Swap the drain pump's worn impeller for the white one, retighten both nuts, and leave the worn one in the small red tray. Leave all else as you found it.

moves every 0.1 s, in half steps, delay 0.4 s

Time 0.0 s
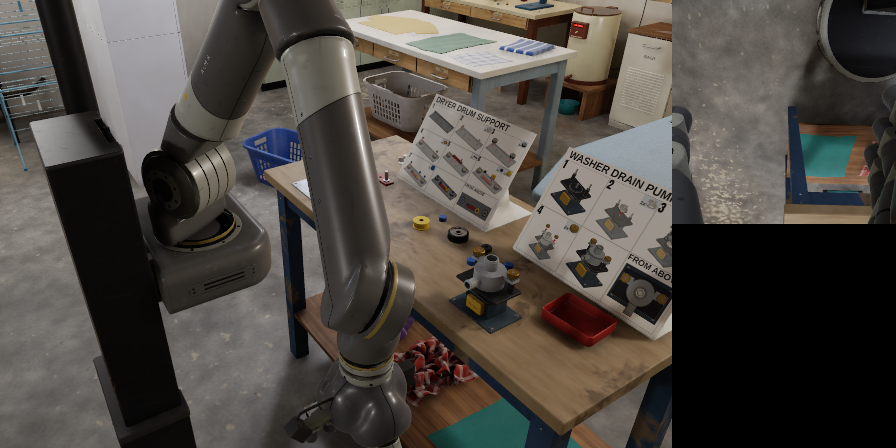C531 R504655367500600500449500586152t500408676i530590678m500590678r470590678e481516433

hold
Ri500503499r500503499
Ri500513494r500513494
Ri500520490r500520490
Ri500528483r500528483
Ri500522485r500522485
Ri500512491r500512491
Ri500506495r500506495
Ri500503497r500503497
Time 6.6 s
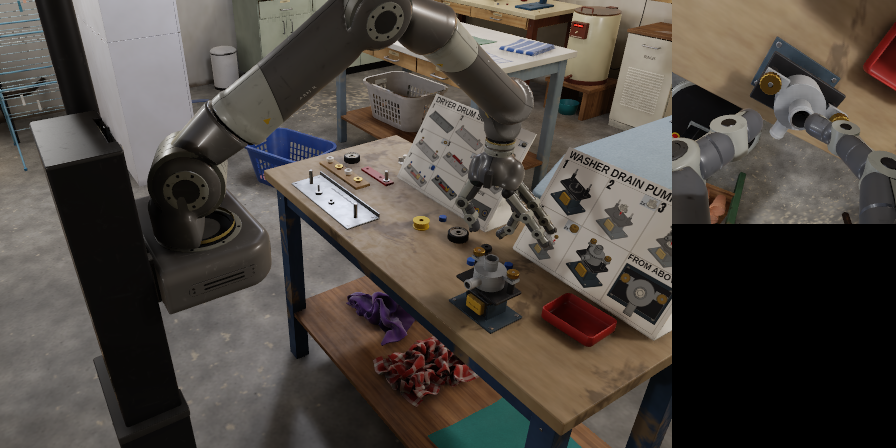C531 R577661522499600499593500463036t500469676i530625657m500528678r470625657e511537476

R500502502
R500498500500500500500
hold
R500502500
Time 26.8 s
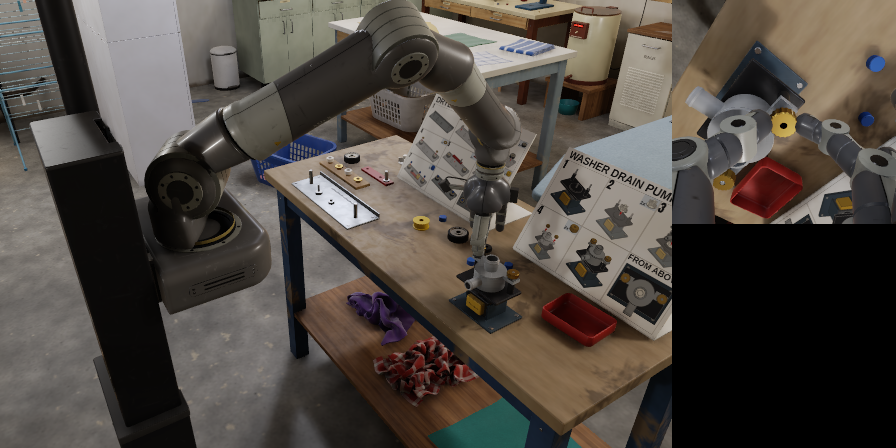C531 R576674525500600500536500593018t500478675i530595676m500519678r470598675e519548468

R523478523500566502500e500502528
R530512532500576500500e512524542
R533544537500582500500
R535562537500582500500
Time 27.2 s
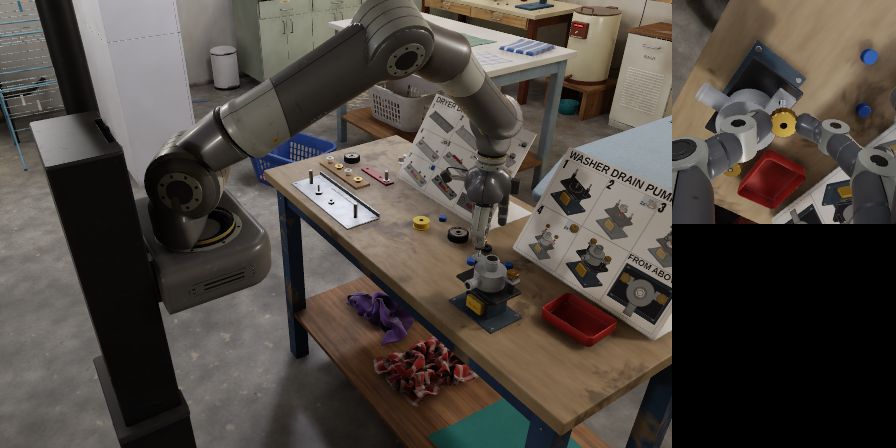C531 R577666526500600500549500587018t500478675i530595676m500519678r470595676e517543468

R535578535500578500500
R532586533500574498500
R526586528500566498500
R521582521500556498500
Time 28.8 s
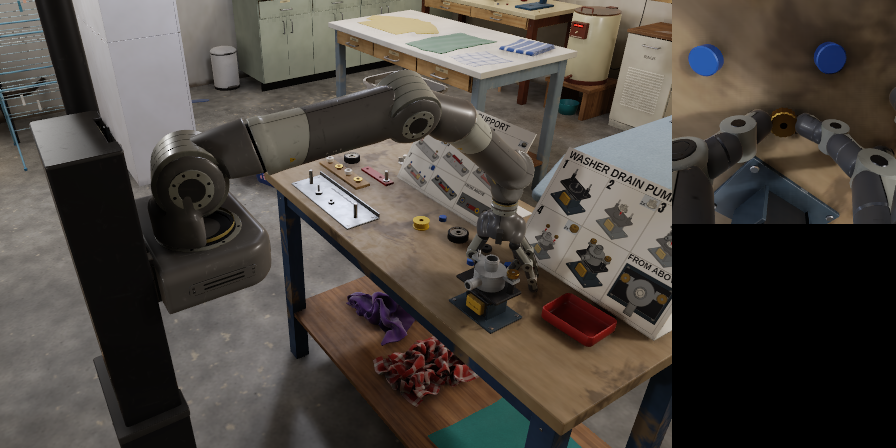C531 R592706542500600501595500468018t500478675i530595676m500519678r470595676e527581493

Rt500499500m500501500
R500498500500498500500t500498500m500502500
R500484500t500497500m500503500
R500462498t500496500m500503500
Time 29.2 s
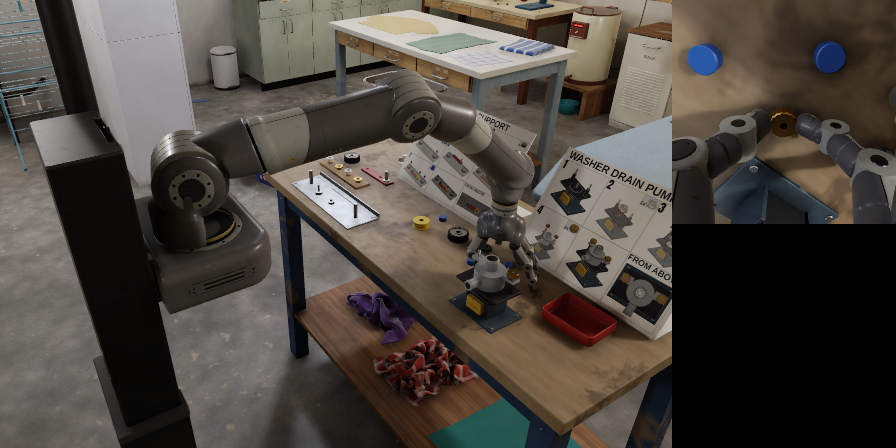C531 R592706542500600501595500469019t500477675i530595676m500520678r470595676e527580493

R499434496500496500500t500495500i500514492m500505500r500514493
R499414492500492500500t500497500i500519489r500520489
R499400478500488502500t500498500i500520488r500522486
R498396459500484502500i500517488r500515489
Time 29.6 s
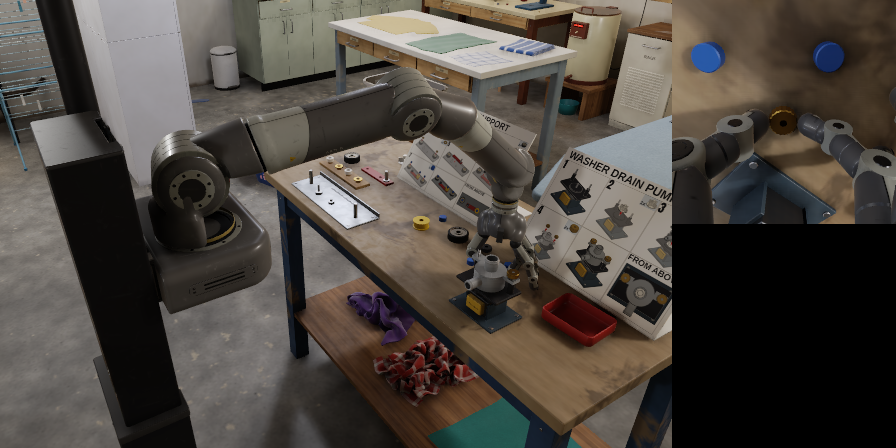C531 R592702542500600501595500470026t500474675i530595676m500523678r470595676e526577492

R496402439500480502500i500512491r500511491
R493414422498476502500e481430437
R493434408498472502500i500504497r500504497
R494454400500470502500r500502498
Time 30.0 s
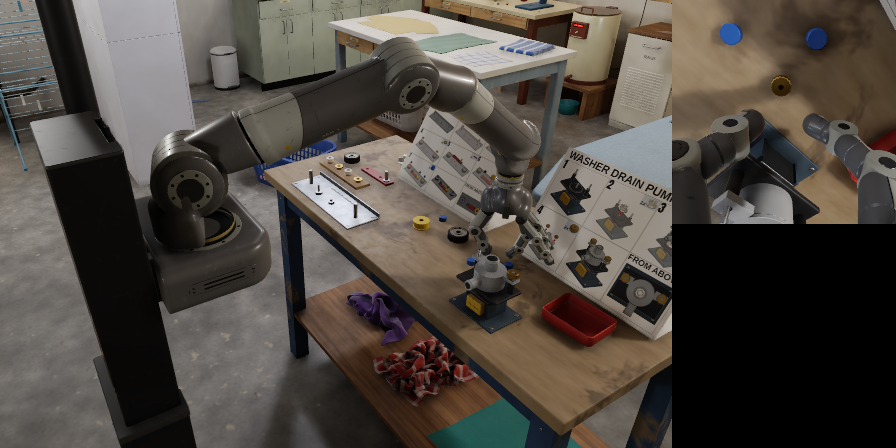C531 R592681537501600501598500478033t500471676i530617664m500527678r470617663e523561486

R495474404500470502500r500501499
R496490417500472502500
R494504441500478502500i500502498
R497508461500482502500
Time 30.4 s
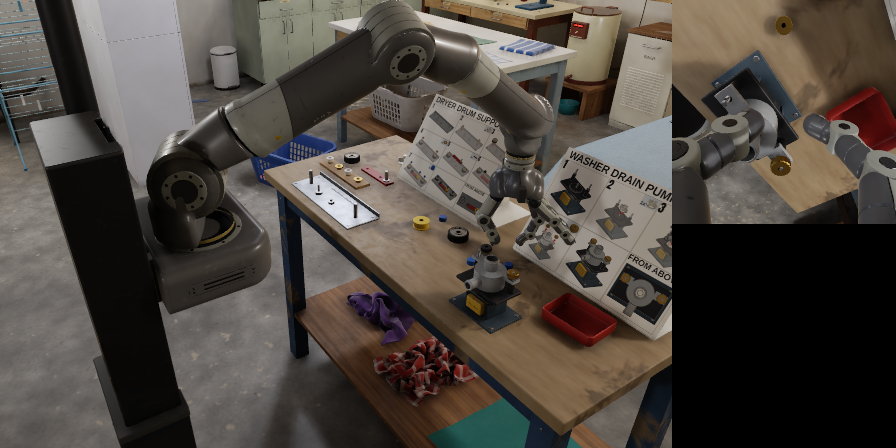C531 R591666518501600500600499499033t500471676i530624658m500527678r470624657e518546472

R499506480498490502500
hold
hold
R500500502500500500500
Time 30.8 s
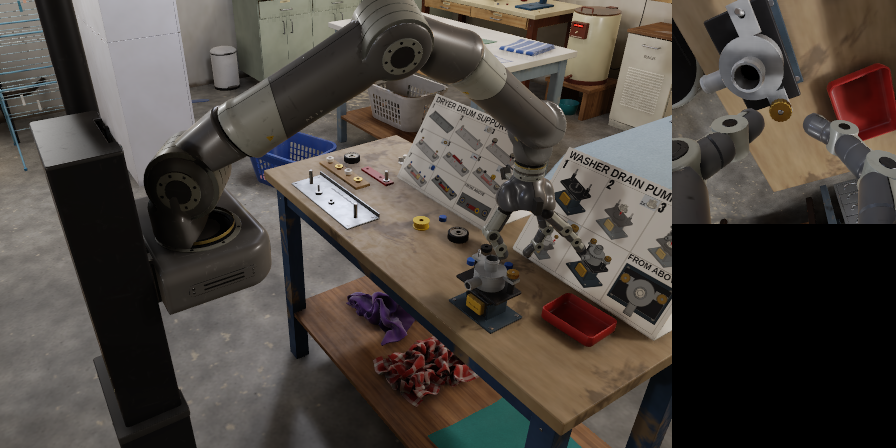C531 R590665504500600501598500517033t500471676i530623659m500527678r470624657e517543462

R500504500
R500516500
R500530500
R500538500
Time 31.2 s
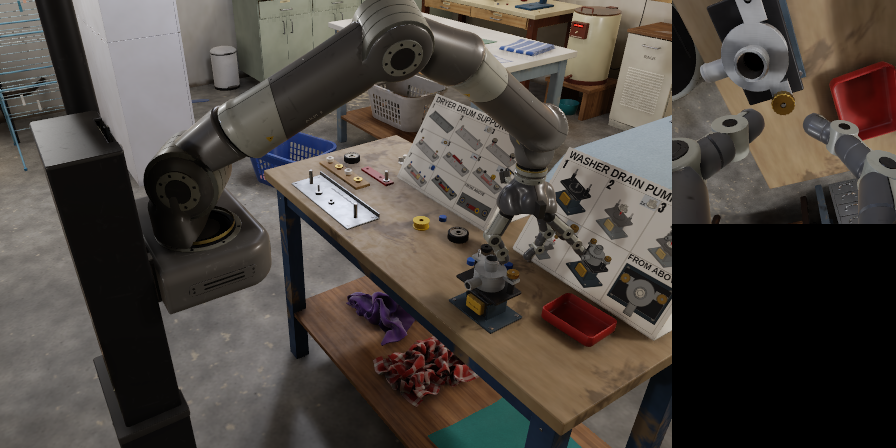C531 R590666503500600500598500519033t500471676i530623659m500527678r470624657e517544462

R500538500
R500528500
R500520500
hold
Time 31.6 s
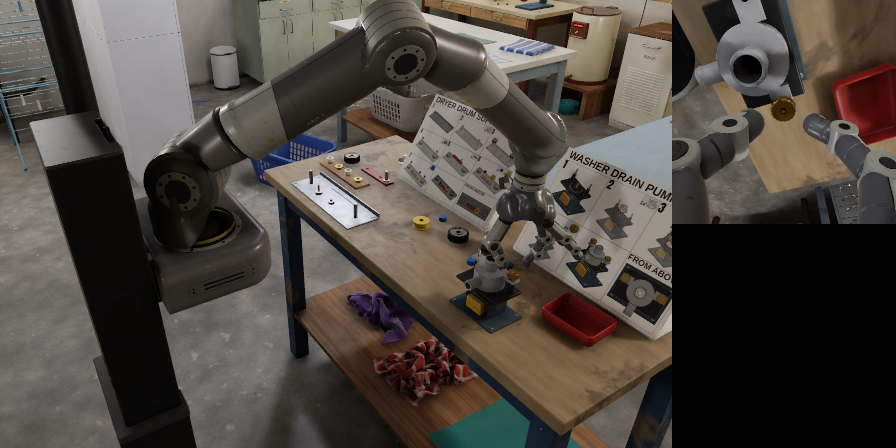C531 R590672503500600500598500519033t500471676i530623659m500527678r470624657e519547463

hold
hold
Rt500503500i500502498m500496500
R498500498500498500500t500509500m500495500
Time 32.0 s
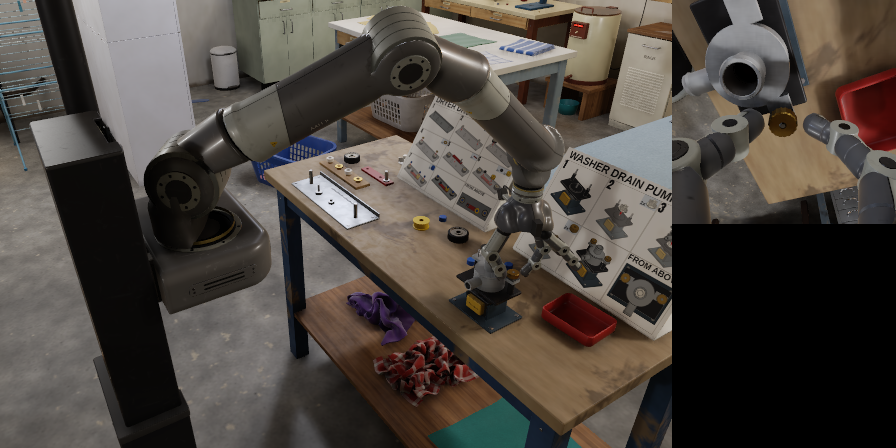C531 R590676503500600500598500519033t500471675i530623659m500527678r470624657e521549463

Rm500495500
R500500500500498500500t500504500m500495500
R500500500500498500500t500499500m500495500
R500500500500498500500t500506498i500502498m500490497r500499501
R500500500500498500500t500521492i500499501m500471487r500495504
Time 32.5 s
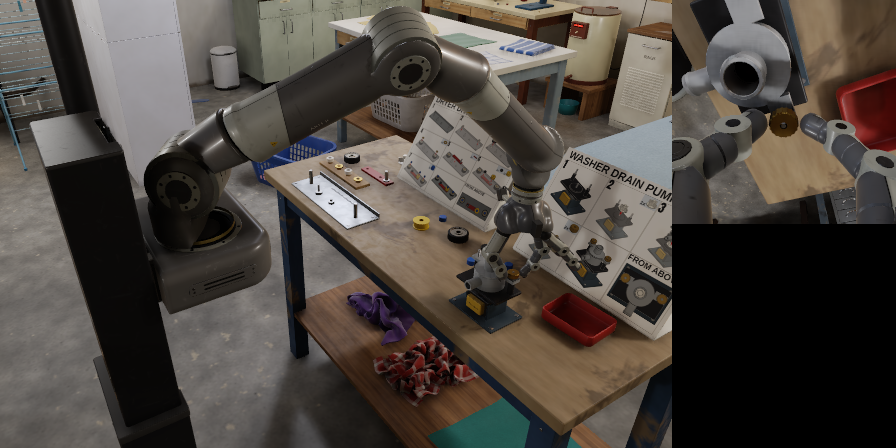C531 R590676503500600500598500519023t500476676i530622659m500523678r470624657e520549463

R500500500500492500500t500533484i500496504m500455473r500493506
R500500502500462500500t500533483i500493506m500453471r500492506e504508484
R500500502500430500500t500532484i500491507m500454473r500492506
R500498502500418500500t500530485i500492506m500456474r500492506
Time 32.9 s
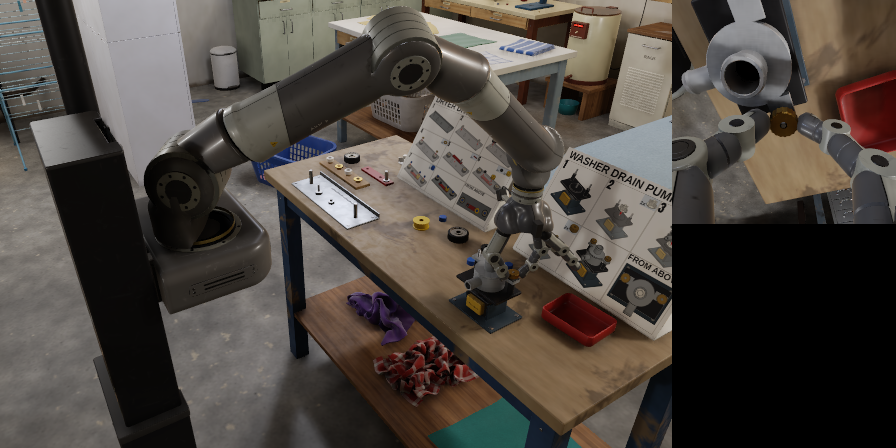C531 R590676503500600500598500521019t500477675i530621660m500520678r470623658e520549463

R500498502500416500500t500530486i500494504m500457475r500492505
R500498502500416500500t500529486r500492505
R500498502500422500500i500497502m500457476r500492505
R500498502500452500500i500495503m500458476r500492505
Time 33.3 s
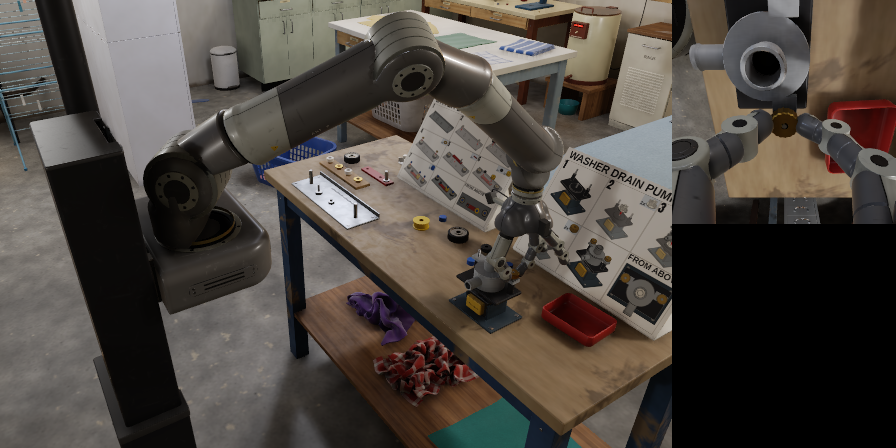C531 R590676503500600500579500561017t500479675i530612667m500520677r470613666e521551459

R500498502500484500500i500495503r500492504
Rr500491504
Ri500497502
Rt500522491i500498501m500467484r500497501
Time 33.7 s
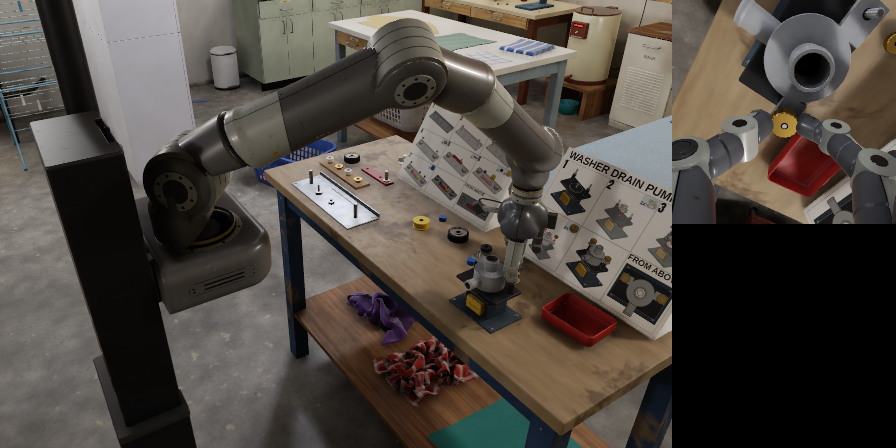C531 R590676503500600500537500593017t500479675i530607670m500520677r470604672e522552456

R500498502500506500500t500508497i500500499m500488496r500502499
R500498500500514500500t500499500i500502499m500501500r500504498
R505496497500526500500t500498500m500502500e500502498
R509494491500538502500t500497500m500503500
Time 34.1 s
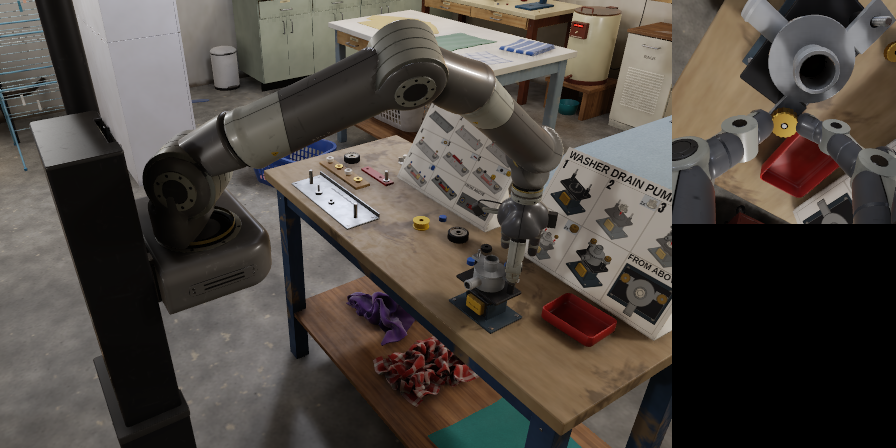C531 R590676503500600500536500593018t500479675i530603673m500520678r470595675e522552456

R516494484500544500500t500497500m500503500r500501500
R517498478500542500500i500499500
R496500471500526500500t500498500i500509494m500502500r500511494
R476500470t500498500i500511492r500518489
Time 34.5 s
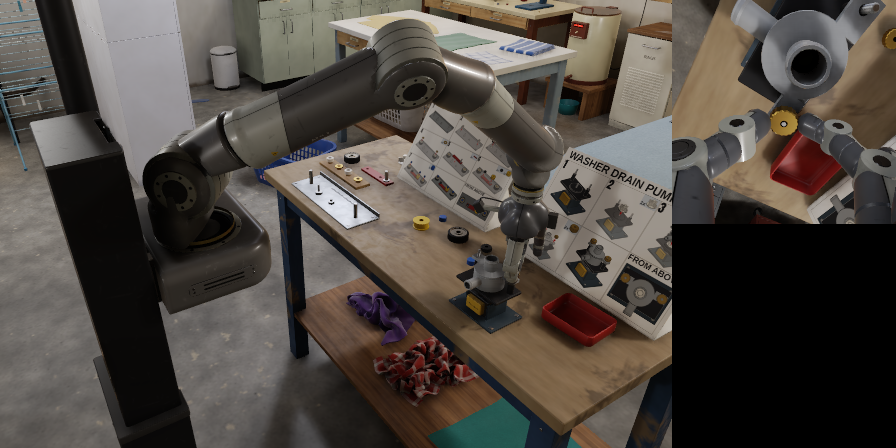C531 R591676502500600500553500585023t500476676i530605672m500522678r470599674e522552456

R473498492i500512491m500501500r500519487
R479500517r500514490
R478502529i500507494
R470500530
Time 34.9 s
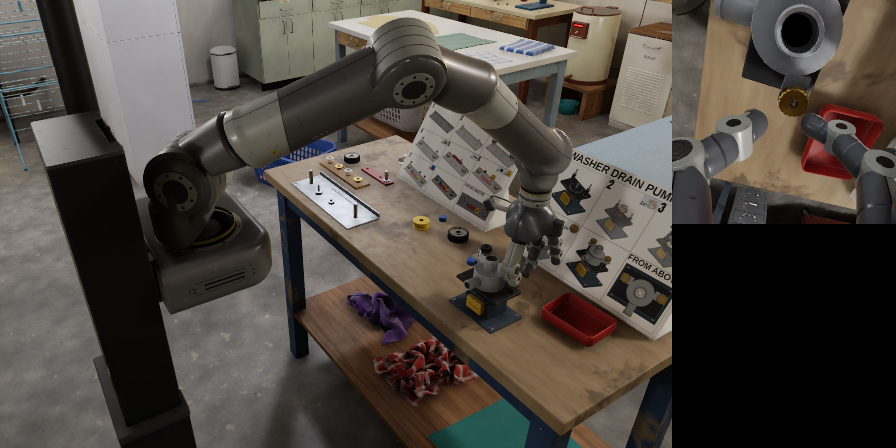C531 R591675497500600500569500572029t500473676i530613667m500525678r470609669e520550454

R464500523m500492498
R475500517m500488497
R513500534i500506495m500486496
R545500551m500487497
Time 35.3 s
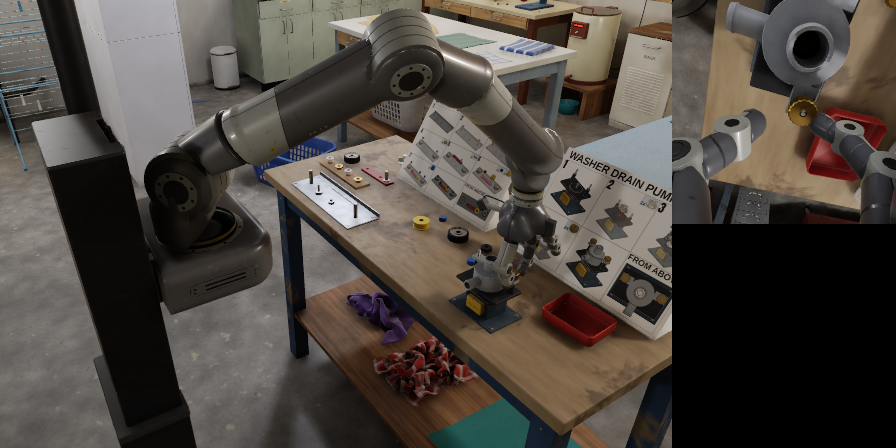C531 R587675500501600500569499572040t500472676i530613667m500535680r470623659e519548456

R544502532m500495499
R525502497i500505496m500502501r500501499e512520500
R524498475m500505501e506510485
R530500472t500506499i500506495m500504501
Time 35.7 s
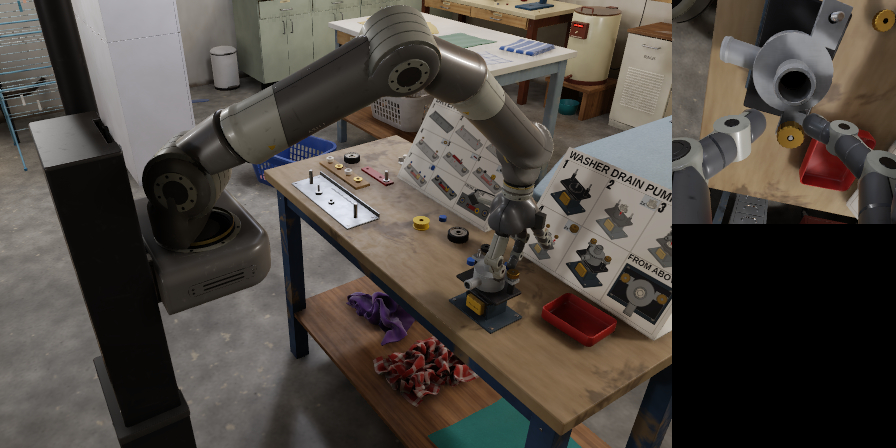C531 R589675508500600500569500573027t500472676i530614666m500523677r470623659e521551461

R537502479t500509499
R529502484t500512498i500505496
R491500466t500512498i500505496
R455498449t500510497i500505496
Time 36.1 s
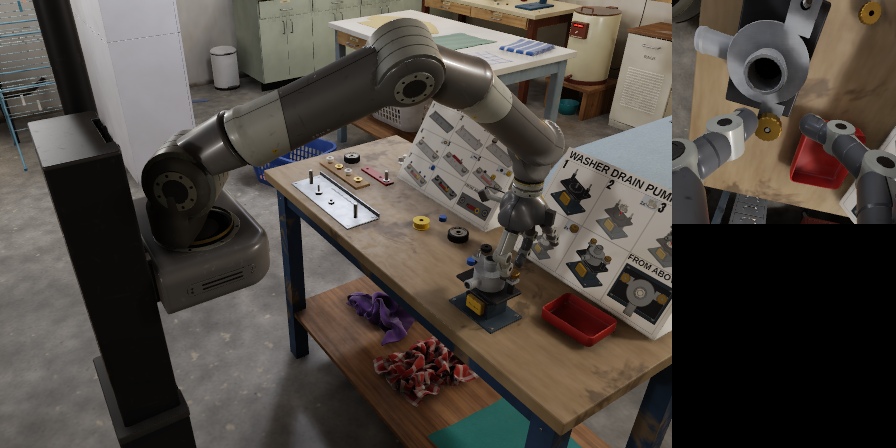C531 R592675505499600500569501572037t500464677i530616664m500525677r470623658e523553460

R452498469t500503499i500504496
R471498506t500498500i500503497r500501499
R478502527t500496501i500504496
R471502532i500503497m500495499
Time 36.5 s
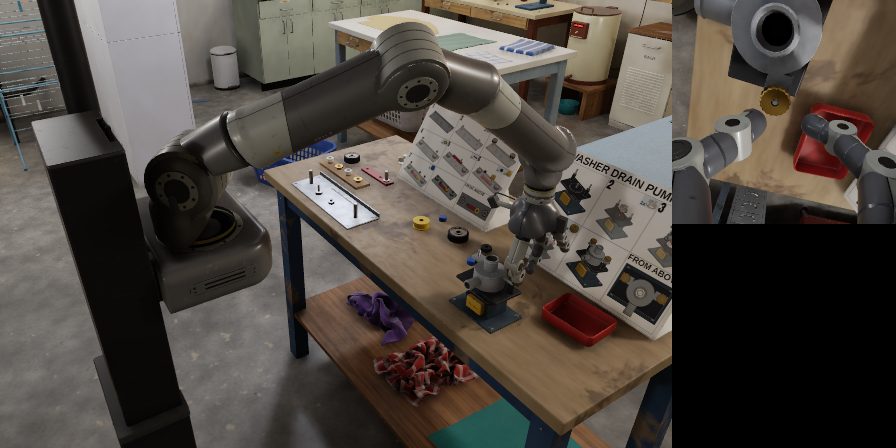C531 R592675498500600500569500573027t500475675i530621660m500525678r470624658e521551455

R465502521m500492499
R475502517m500488498
R513502534i500503497m500486497e514520518
R545500551i500503497m500487497
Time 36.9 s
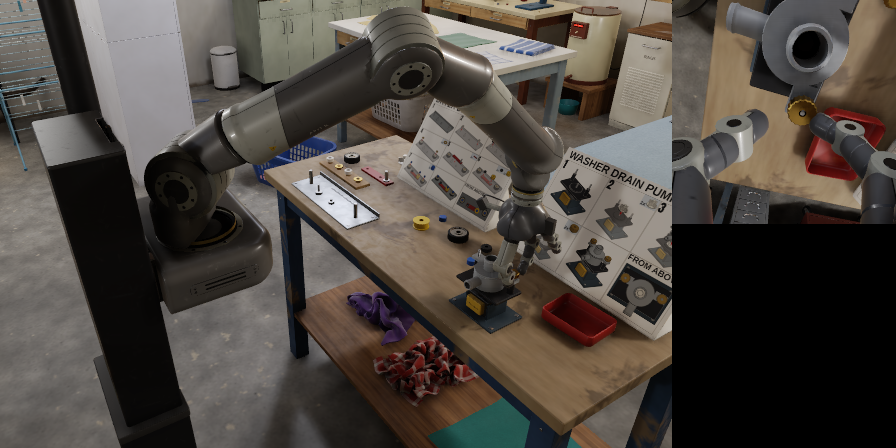C531 R587675500501600500569499572038t500473675i530621661m500535679r470624657e519547456

R544500530i500503497m500496499
R525500495i500503497m500503501
R523498477i500503497
R530502474t500507499m500504501
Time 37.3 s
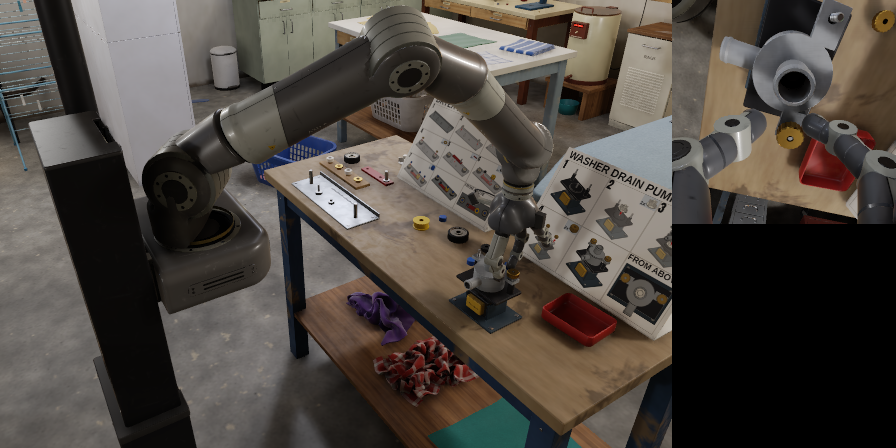C531 R589675508500600500569500573027t500472676i530618662m500522677r470624657e521551461

R537502479t500509498
R529502482t500512497
R491500466t500513497i500506495
R455498449t500510498
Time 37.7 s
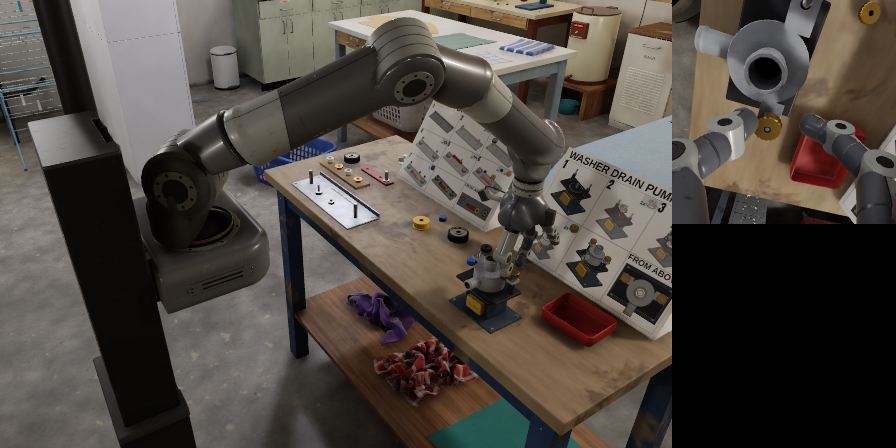C531 R592675505499600500569501572037t500464677i530616665m500525678r470624657e523553460

R454496469t500502500
R471498506t500497501i500505496
R478504527t500496501i500505496
R472502530t500496501i500505496m500495499
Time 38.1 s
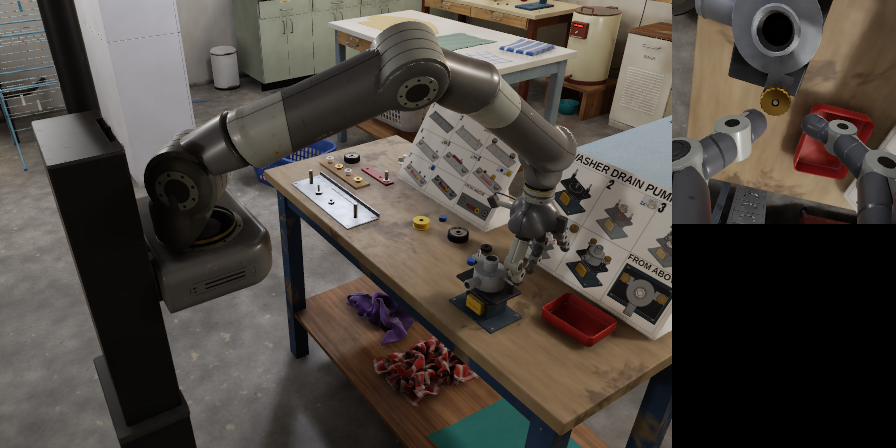C531 R592675498500600500569500573027t500476675i530617664m500526678r470624657e521550456

R465502521i500504496m500492498
R473502516m500488497e498498502
R513500534m500486497
R547500551m500487497
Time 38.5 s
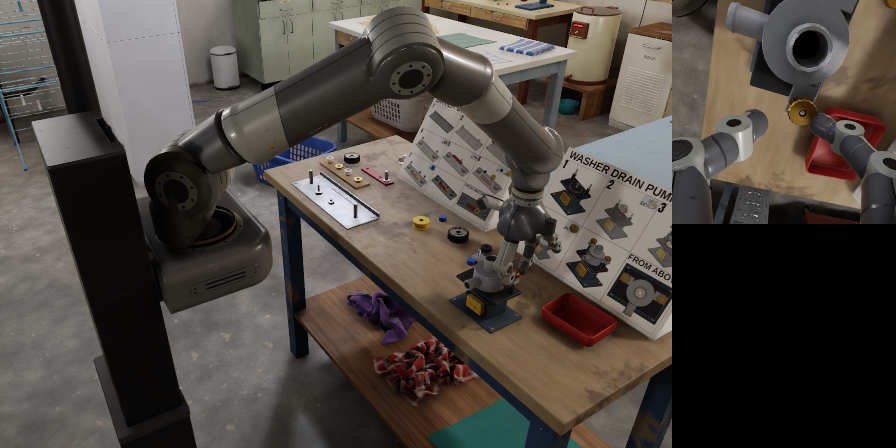C531 R587675500501600500569499572039t500473676i530622660m500535680r470624657e519547456

R544502532m500496499
R525502497m500502501
R523498477t500505499m500505501
R530502472t500507498m500504501
